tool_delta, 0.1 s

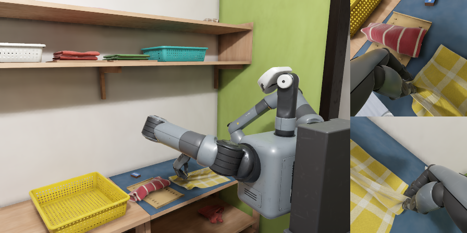R 262 575 1405, -5 99 11, -51 -12 85, 0, tips 15 42 124, 24 52 125, 6 51 126, -13 48 121. L 42 579 1266, 33 91 25, 91 -38 17, 0, tips 17 -39 124, 24 -51 125, 6 -50 126, -13 -47 121. Base. Camera 663, 0 20 98, 100 2 0

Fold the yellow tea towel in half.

R500491505489499502500t504519493i499488496m500493497r499500500 L494499505495501503500t502480492i499512495m500507496r499500500 B500500500
